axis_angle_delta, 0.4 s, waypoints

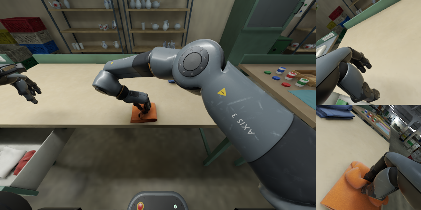R 510 73 835, 5 -14 -99, 9 -99 15, 4, tips 16 32 124, 24 52 125, 6 54 126, -13 50 121. L 489 549 935, 0 0 -100, -82 -58 -1, 54, tips 17 -11 124, 27 -82 125, 6 -82 125, -16 -82 121. Base. Head 0 45. Camera 131 0 1238, 71 0 -71, 0 -100 0

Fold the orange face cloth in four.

right position: 0.2 0.8 -0.2; rotation: 0.97 0.23 -0.03 1.8; gripper: 0.0; thumb: 0.6 3.9 -1.8; index: -0.2 -2.4 -1.1; middle: 0.0 -1.5 -0.8; ring: 0.0 -0.2 -0.1
left position: 0.0 0.0 0.0; gripper: 5.4; thumb: 0.0 0.0 0.0; index: 0.0 0.0 0.0; middle: 0.0 -0.1 0.0; ring: 0.0 0.0 0.1
base: 0.0 0.0 0.0
